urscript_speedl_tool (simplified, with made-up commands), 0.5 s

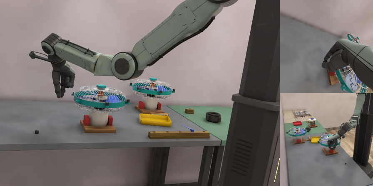R -327 312 1343, 1 100 2, 24 -2 97, 1, tips 20 43 149, 21 72 150, 8 54 76, -14 51 67. Base. Camera 466, 2 20 98, 99 -12 0

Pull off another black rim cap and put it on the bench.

speedl(in_tool([-0.025, -0.164, 0.157, -0.04, 0.00, -0.01]), a=5)
rq_move(255)
set_thumb([0.000, 0.000, 0.000])
set_index([-0.001, 0.003, 0.001])
set_middle([0.000, 0.000, 0.000])
set_ring([0.000, 0.000, 0.002])
set_base([0.000, 0.000, 0.000])
